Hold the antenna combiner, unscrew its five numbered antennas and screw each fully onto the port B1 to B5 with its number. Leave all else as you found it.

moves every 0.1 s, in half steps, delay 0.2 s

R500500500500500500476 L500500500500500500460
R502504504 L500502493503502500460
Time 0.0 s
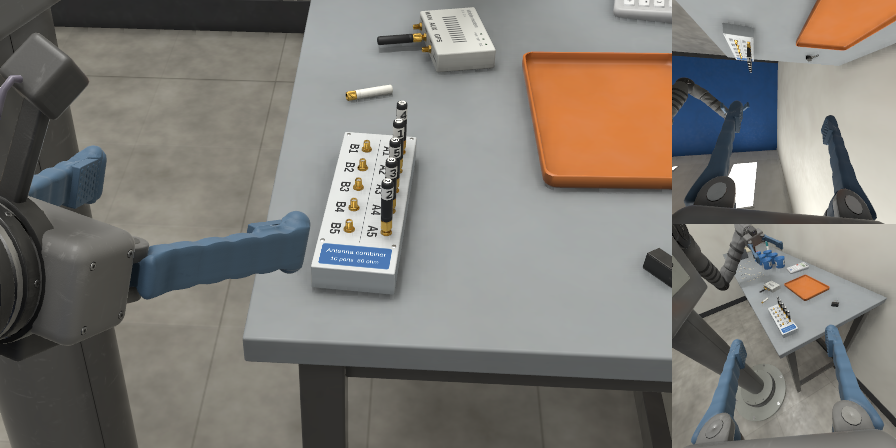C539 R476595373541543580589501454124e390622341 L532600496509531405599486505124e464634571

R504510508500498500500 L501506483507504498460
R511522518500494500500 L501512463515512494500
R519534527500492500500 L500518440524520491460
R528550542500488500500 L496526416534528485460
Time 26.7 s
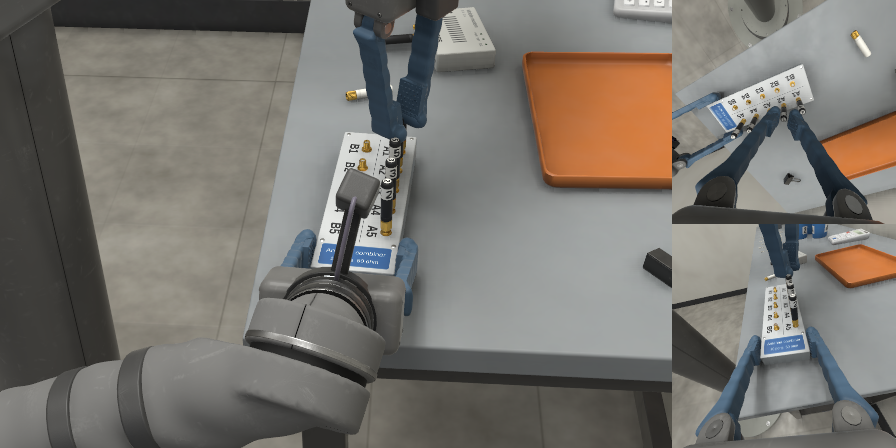C539 R501645420513542590599500485069e411639364 L510632448500600500579500561013e540560526

L500500500500642500500
L500498500500642500500
L500498500499642502500
L500498500499642502500
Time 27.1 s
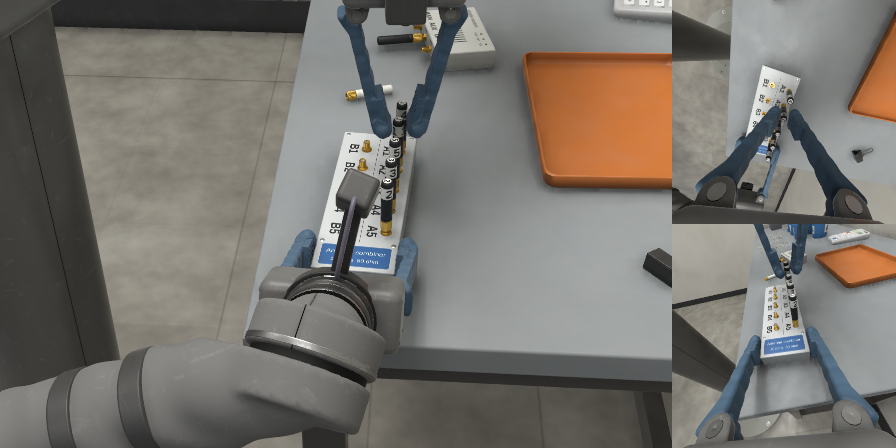C539 R501645420513542590599500485069e411639364 L510632448500600500598500480013e539553525

L500500500500642500500
L499500502500642500500
L500500500500642500500
L500500500500642500500
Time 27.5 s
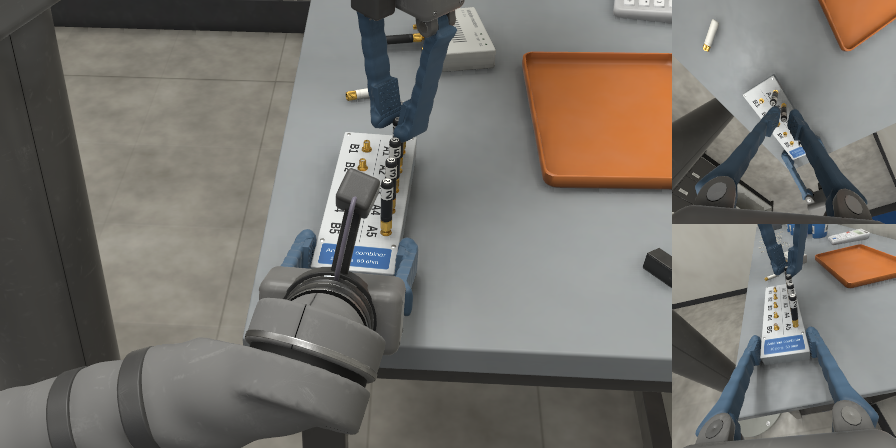C539 R501645420513542590599500485069e411639364 L510632448500600500539500408013e539547524

L500500500500642500500
L500500500500642500500
L500500500500634500500
L500500500500594500500
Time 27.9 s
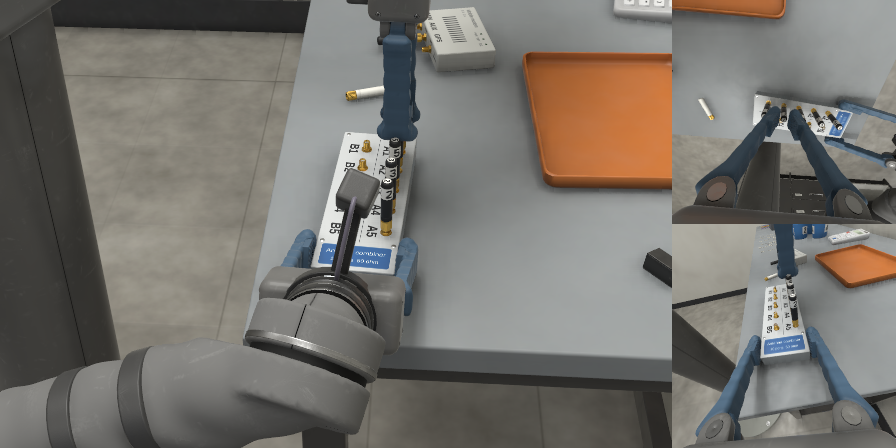C539 R501645420513542590599500485069e411639364 L510632448500600500466500406013e538541523

L500500500500550500500
hold
hold
hold
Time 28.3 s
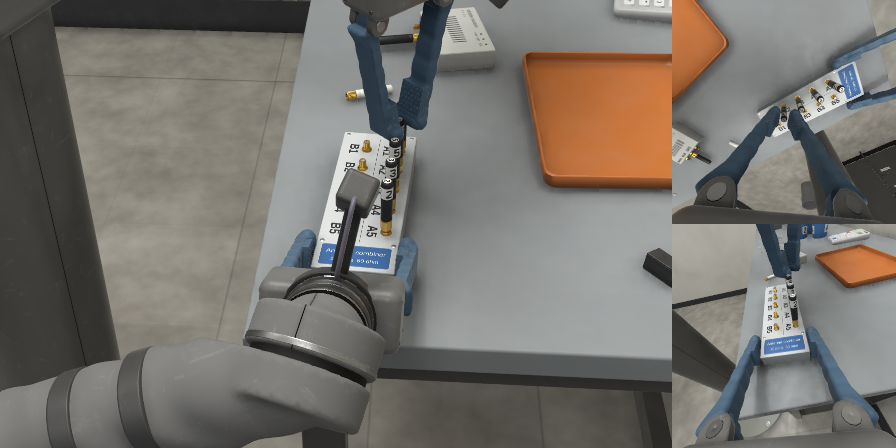C539 R501645420513542590599500485069e411639364 L510632448500600500423500436013e537539522

L500500500500498500487
hold
hold
hold
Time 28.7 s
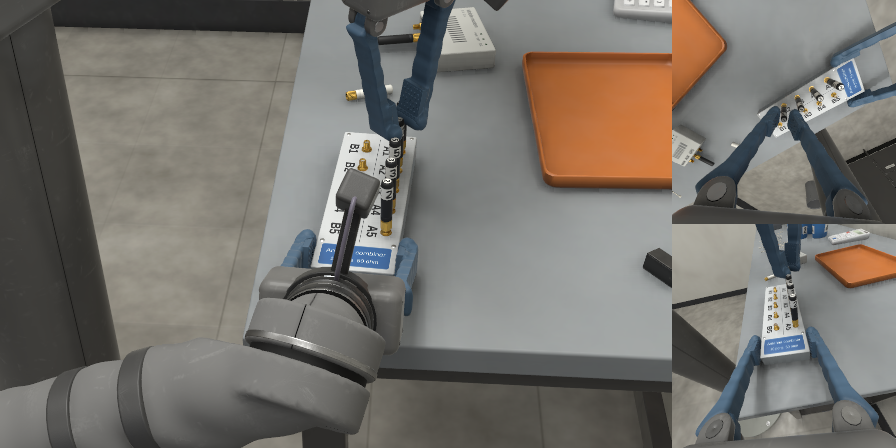C539 R501645420513542590599500485069e411639364 L510632448500600500423500436013e537539522

hold
hold
L500498500500492500500
L500498500500452500500
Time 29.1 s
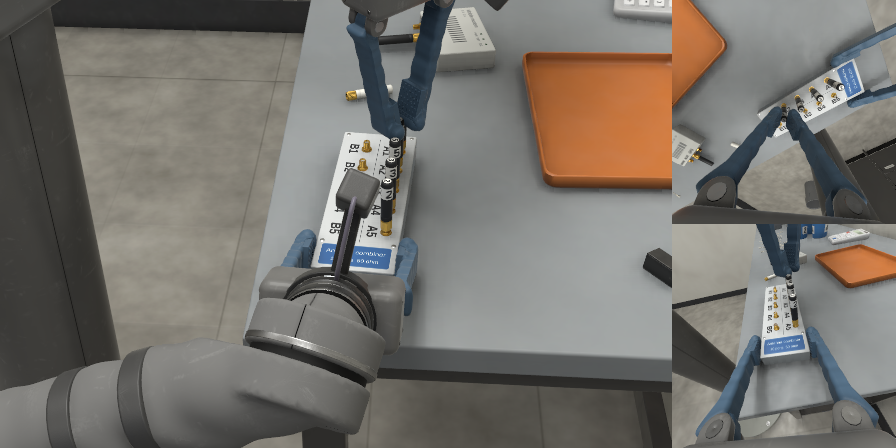C539 R501645420513542590599500485069e411639364 L510632448500600500423500436008e537539522

L500498500500408500500
L500498500500374500500
L500498500500362500500
L500498500500358500500
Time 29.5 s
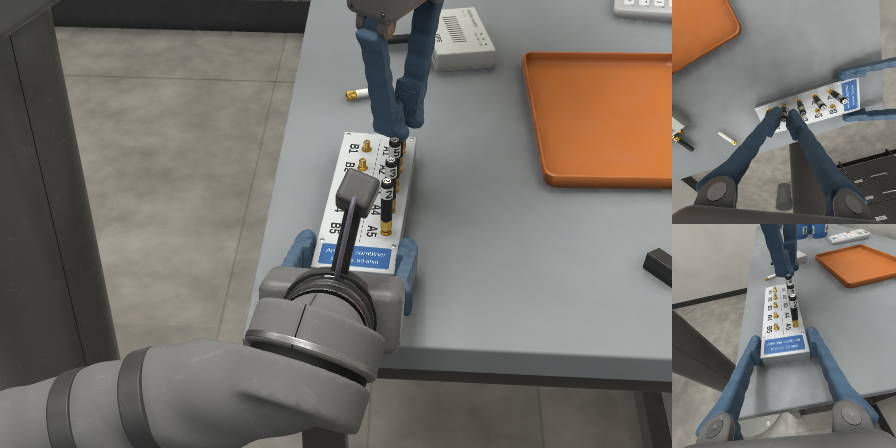C539 R501645420513542590599500485069e411639364 L510632448500600500467500405008e538541522

L500498500500358500500
L500500500500358500500
L500498500500358500500
L500498500499358502500
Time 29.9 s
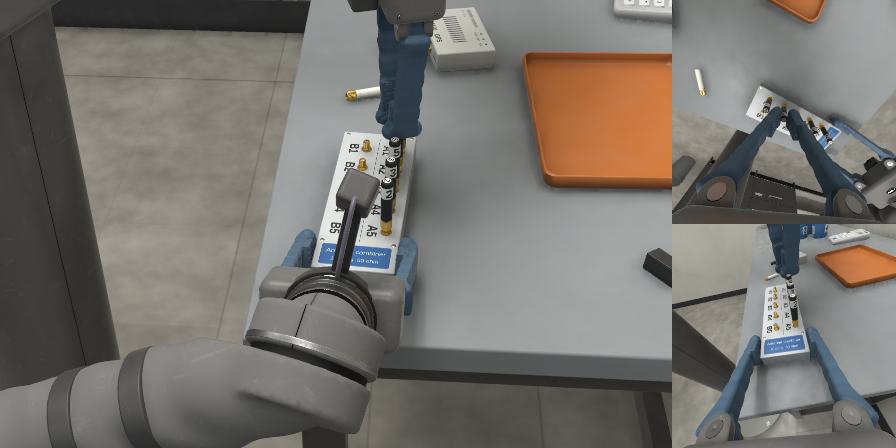C539 R501645420513542590599500485069e411639364 L510632448500600500541500409008e539547524

L500498500499358502500
L500498500500358500500
L500498500500358500500
L500498500500358500500
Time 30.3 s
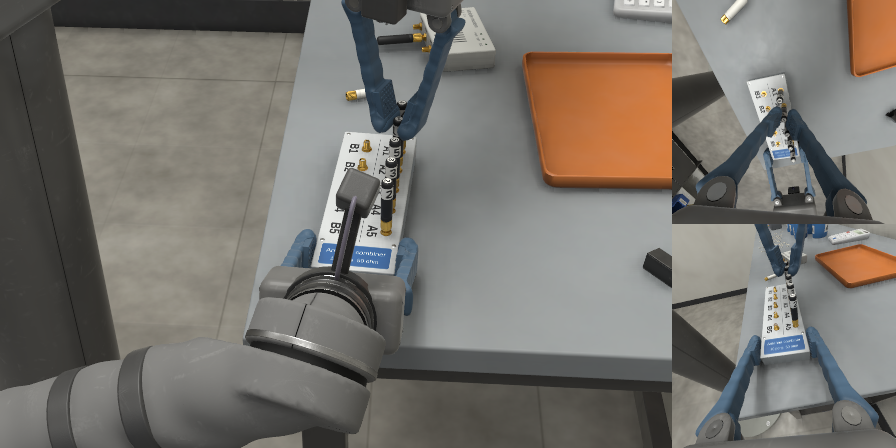C539 R501645420513542590599500485069e411639364 L510632448500600500596500471008e539553525

L500500500500358500500
L500500500500358500500
L500498500500358500500
L500498500500358500500
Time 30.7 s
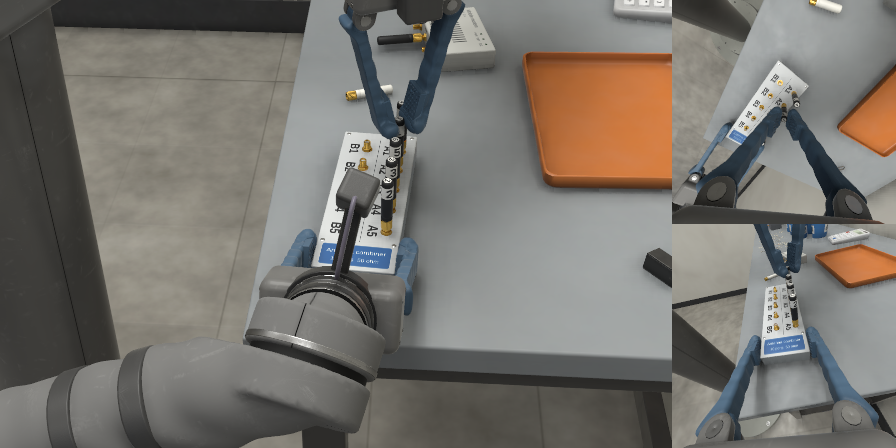C539 R501645420513542590599500485069e411639364 L510632448500600500585500553008e540560526

L500498500500358500500e498552503
L500498500500358500500e496552502
L500498500500358500500
L500500500500358500500
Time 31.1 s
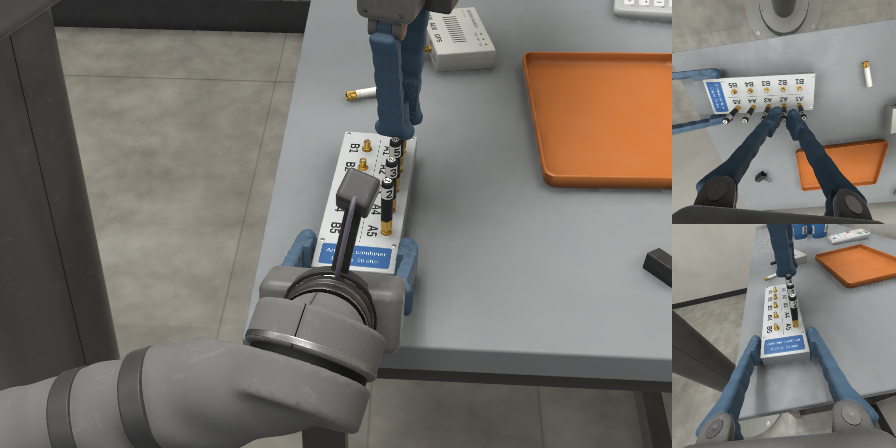C539 R501645420513542590599500485069e411639364 L510632448500600500515500599008e539568526

L500498500500358500500
L500498500500358500500
L500500500500366500500
L500498500500404500500
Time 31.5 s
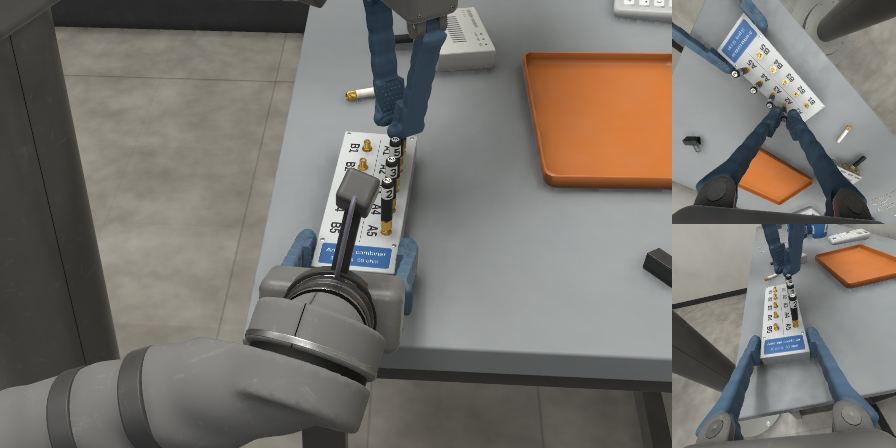C539 R501645420513542590599500485069e411639364 L510632448500600500435500576008e538576526

hold
hold
hold
hold
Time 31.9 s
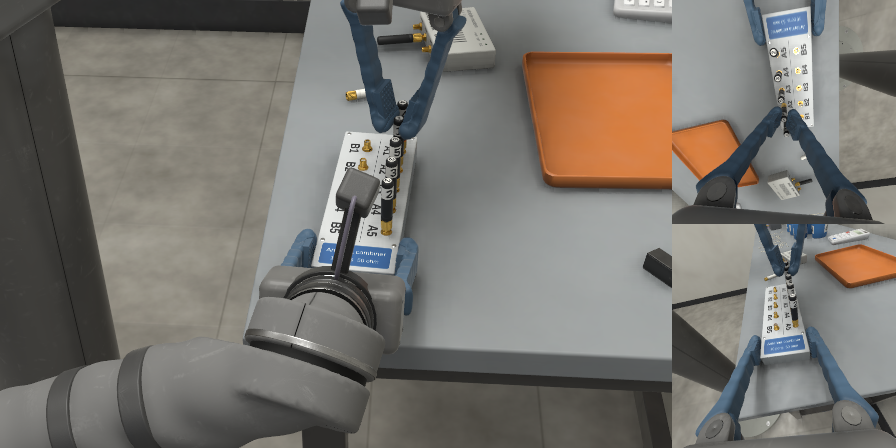C539 R501645420513542590599500485069e411639364 L510632448500600500410500543008e537581525

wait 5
L500496500500500500510
L500496500500500500505
hold
L500498500
hold
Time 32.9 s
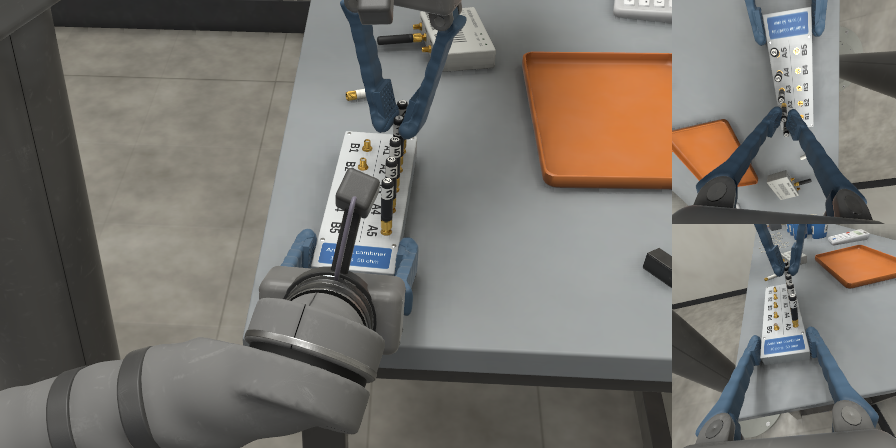C539 R501645420513542590599500485069e411639364 L510631448500600500410500543018e538580525

hold
L500500500500524500500
L500500500500570500500
L500500500500612500500
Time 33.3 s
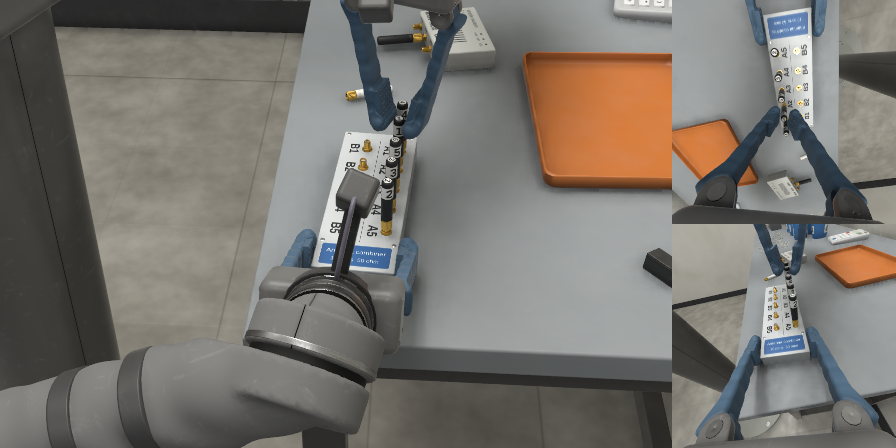C539 R501645420513542590599500485069e411639364 L510632448500600500411500546013e538580525

L500500500500634500500
L500500500500640500500
L500500500499642502500
L500500500499642502500
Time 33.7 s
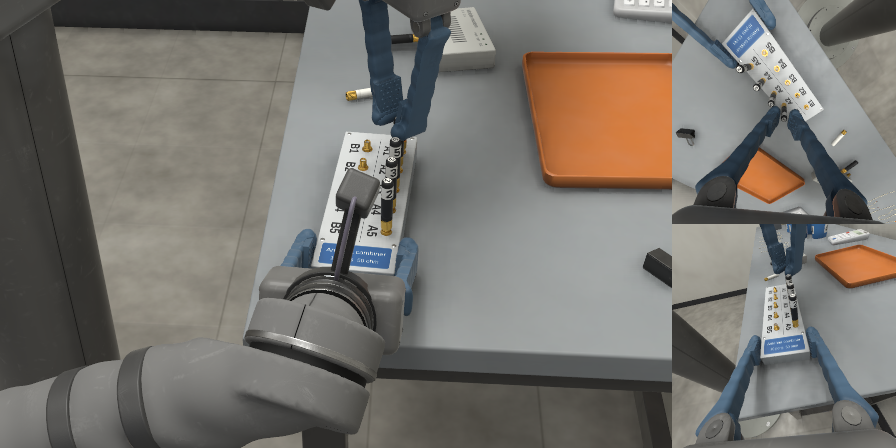C539 R501645420513542590599500485069e411639364 L510632448500600500464500593013e539572526

L500498500500642500500
L500498500500642500500
L498498499500642500500
L500500500500642500500
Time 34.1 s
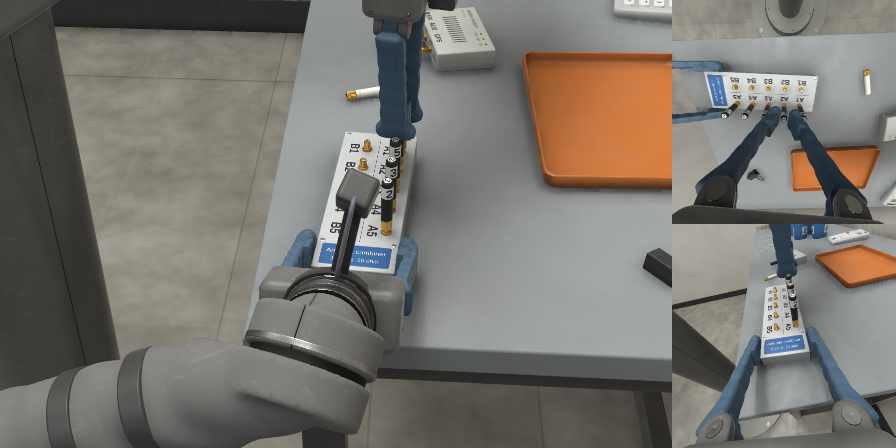C539 R501645420513542590599500485069e411639364 L510632448500600500547500588013e539564526

L500500500500642500500
L500500500500642500500
L500500500499642502500
L500500500499642502500
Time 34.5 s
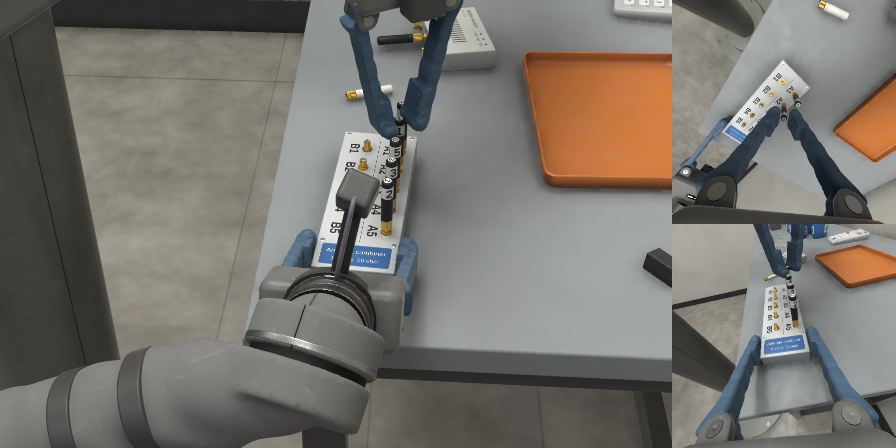C539 R501645420513542590599500485069e411639364 L510632448501600500598499522013e539557525

L500500500500642500500
L500500500500642500500
L500500500500642500500
L500498500500642500500
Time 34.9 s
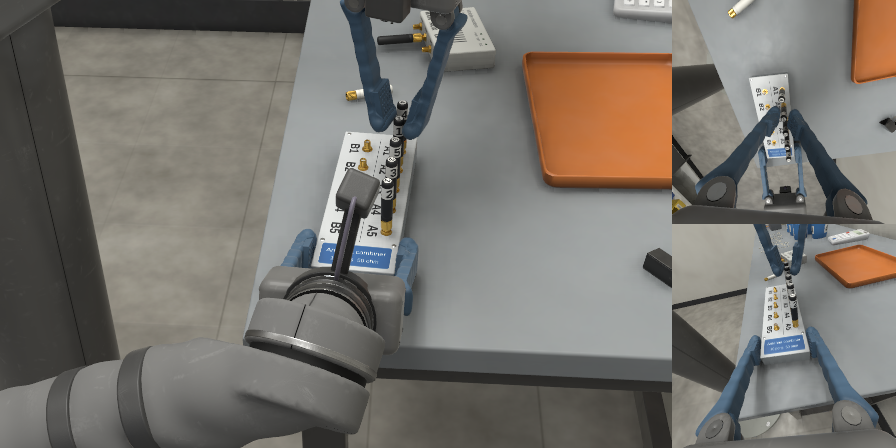C539 R501645420513542590599500485069e411639364 L510632448500600500581500441013e539550524

L500498500500642500500
L499500502500642500500
L500500500500642500500
L500500500500642500500
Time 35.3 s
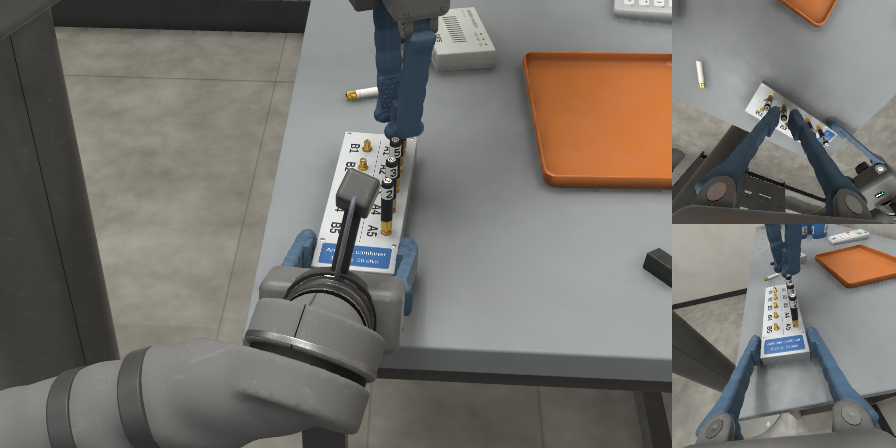C539 R501645420513542590599500485069e411639364 L510631448500600500508500400013e538544523

L500500500500642500500
L500500500500616500500
L500500500500572500500
hold
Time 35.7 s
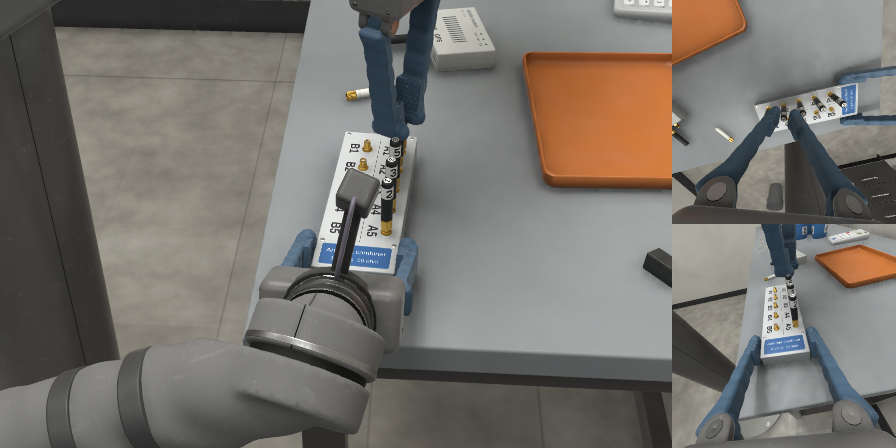C539 R501645420513542590599500485069e411639364 L510632448500600500432500427013e537539522

hold
hold
hold
hold
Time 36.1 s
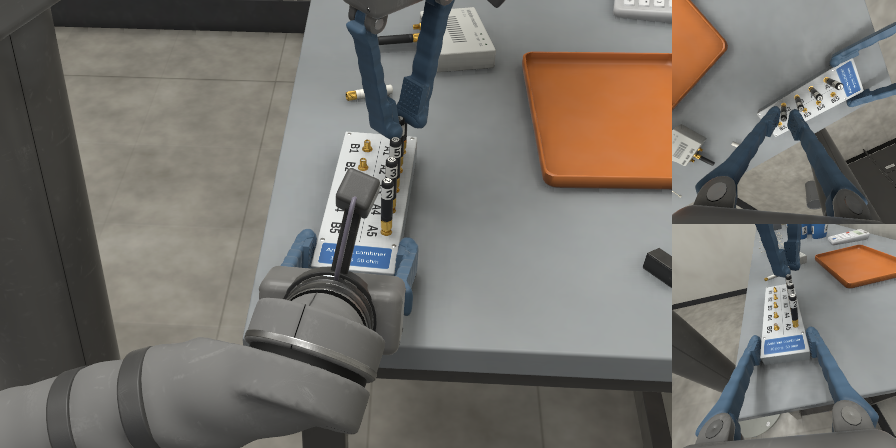C539 R501645420513542590599500485069e411639364 L510632448500600500423500436013e537538522

hold
L500502500
hold
hold
hold
L500500500500500500487
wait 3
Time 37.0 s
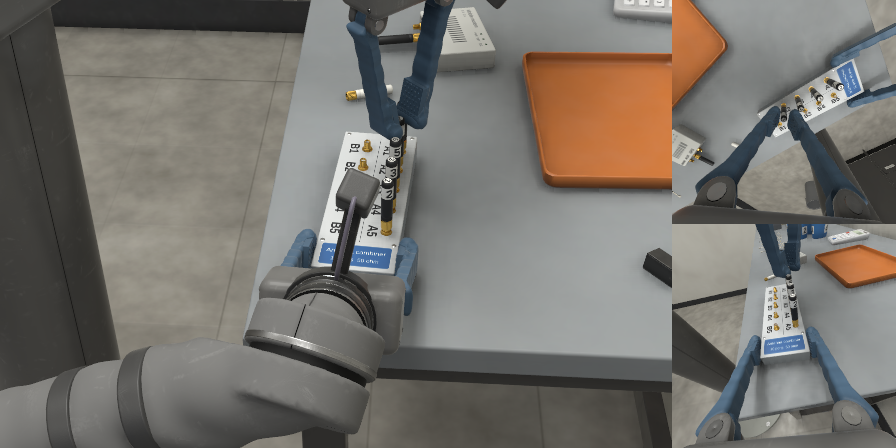C539 R501645420513542590599500485069e411639364 L510632448500600500423500436012e537539522

L500500500500492500500
L500500500500452500500
L500500500502406501500
L500500500502374501500
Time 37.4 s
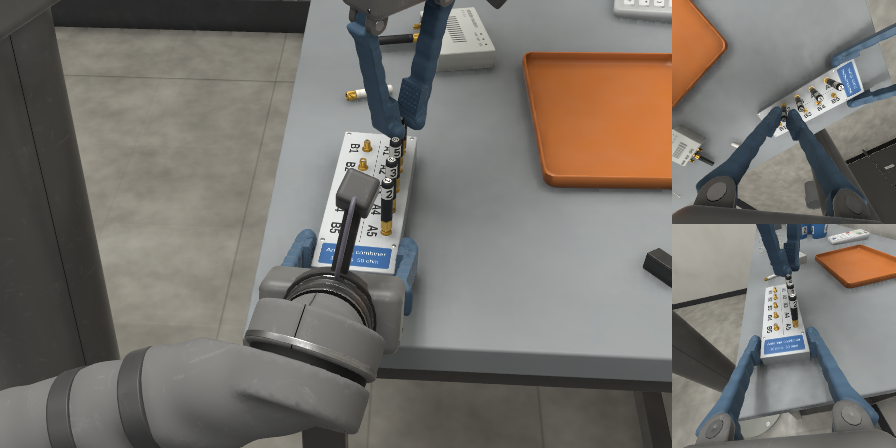C539 R501645420513542590599500485069e411639364 L510632448500600500425500434008e537539522

L500500500500362500500
L500500500500358500500
L500500500500358500500
L500500500500358500500
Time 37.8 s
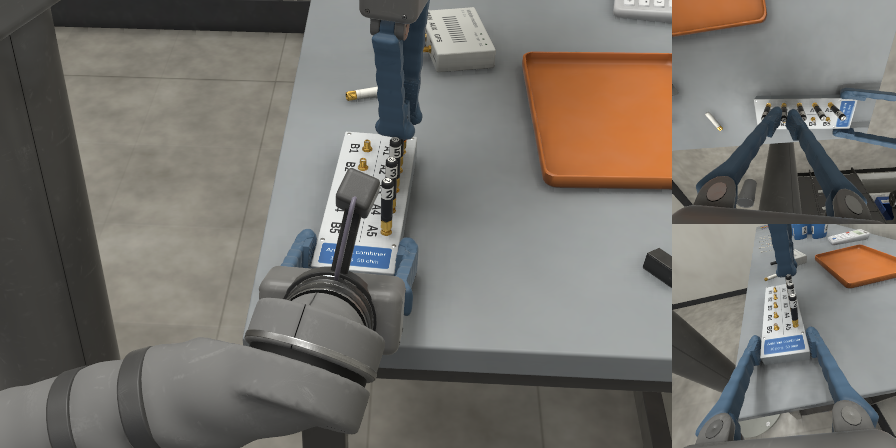C539 R501645420513542590599500485069e411639364 L510632448500600500488500401008e538544523

L498500499500358500500
L500500500500358500500
L500500500500358500500
L500500500500358500500
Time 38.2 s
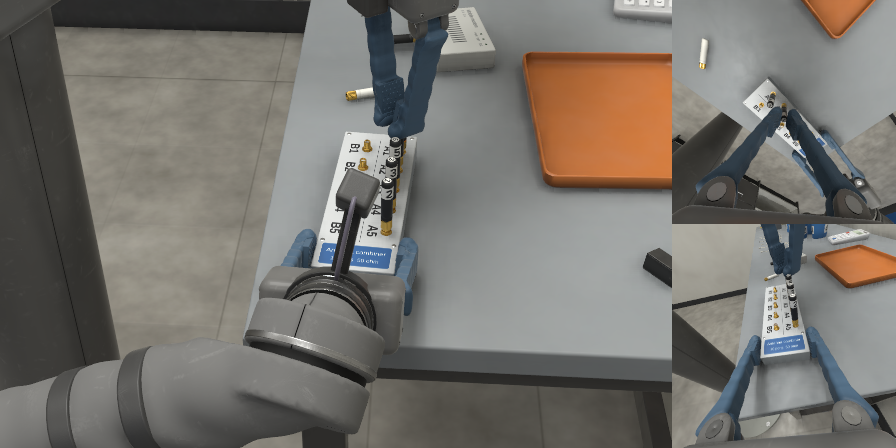C539 R501645420513542590599500485069e411639364 L510632448500600500567500426008e539550524

L500500500500358500500
L500500500500358500500
L500500500500358500500
L500500500500358500500
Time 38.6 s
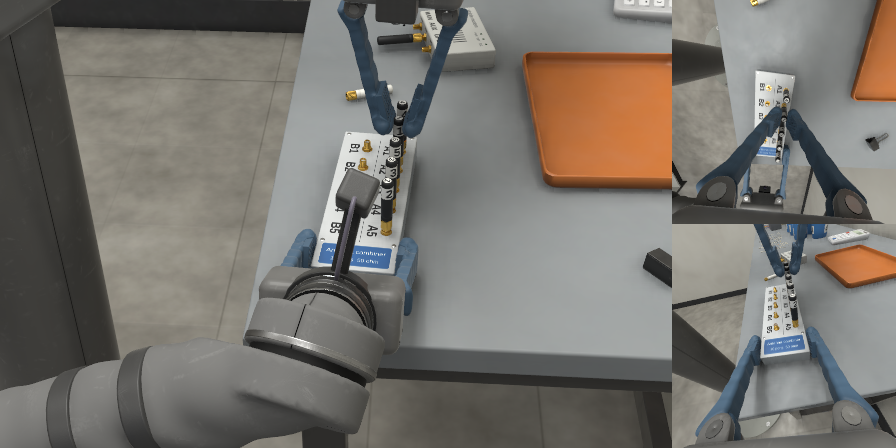C539 R501645420513542590599500485069e411639364 L510632448500600500600500502008e539556525

L500500500500358500500
L498500499500358500500
L498500499500358500500
L500500500500358500500
